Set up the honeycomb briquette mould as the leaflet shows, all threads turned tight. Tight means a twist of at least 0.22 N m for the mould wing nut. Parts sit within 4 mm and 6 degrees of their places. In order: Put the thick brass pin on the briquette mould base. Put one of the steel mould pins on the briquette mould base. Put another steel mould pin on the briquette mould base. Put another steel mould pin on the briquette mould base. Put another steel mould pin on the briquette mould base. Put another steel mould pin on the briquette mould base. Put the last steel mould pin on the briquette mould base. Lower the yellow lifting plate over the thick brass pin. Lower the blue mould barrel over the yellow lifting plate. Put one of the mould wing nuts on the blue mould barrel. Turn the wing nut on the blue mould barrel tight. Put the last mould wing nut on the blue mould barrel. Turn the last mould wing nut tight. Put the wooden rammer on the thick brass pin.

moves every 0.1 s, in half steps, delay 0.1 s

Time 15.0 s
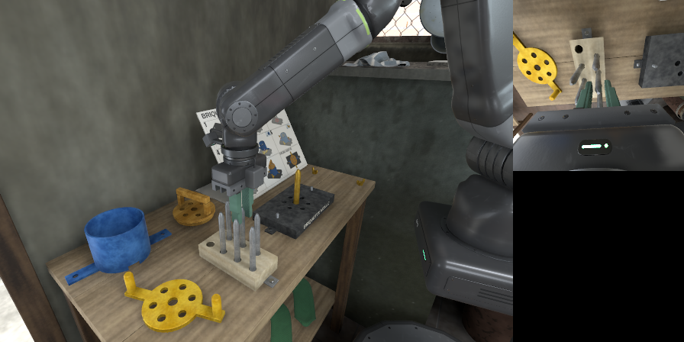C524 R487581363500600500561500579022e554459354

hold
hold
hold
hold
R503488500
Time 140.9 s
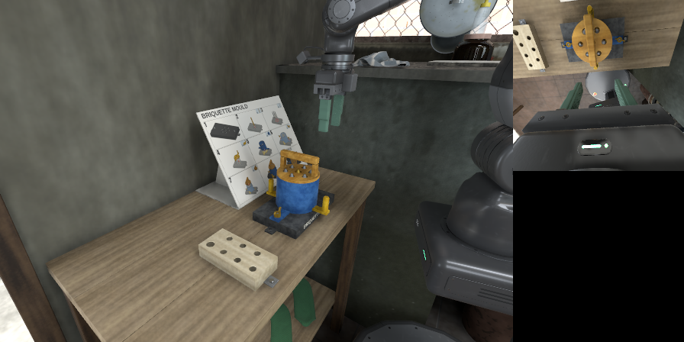C524 R539544403500600500561500579060e609438364

hold
hold
R500500500
done
